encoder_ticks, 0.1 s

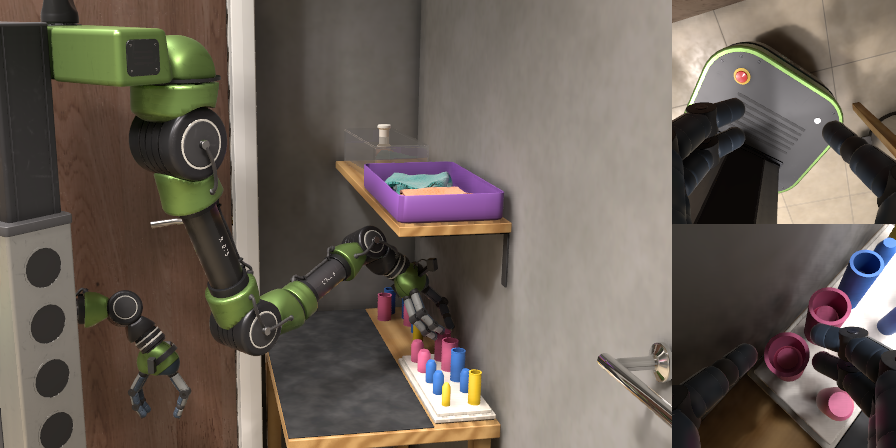R joints 4 16 94 -30 -62 159, 627 -406 832, 2 -68 -73, -100 -4 1, 39, tips 0 -28 146, 12 27 146, -12 28 147. L joints -34 -32 117 23 -52 142, 258 60 645, 0 0 -100, 45 -89 0, 56, tips 0 37 145, 12 -36 147, -12 -36 146. Torso joints 528. Base. Camera -873 -1267 1480, 77 59 -24, 61 -80 0
2097,2225,3115,1705,1339,3860,39,0,-28,146,12,27,146,-12,28,147,1660,1688,3384,2312,1459,3663,56,0,37,145,12,-36,147,-12,-36,146,528,0,0,2048

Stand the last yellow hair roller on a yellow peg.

2095,2232,3149,1723,1314,3825,38,0,-28,146,12,27,146,-12,28,147,1660,1688,3384,2312,1459,3663,56,0,37,145,12,-36,147,-12,-36,146,528,0,0,2048
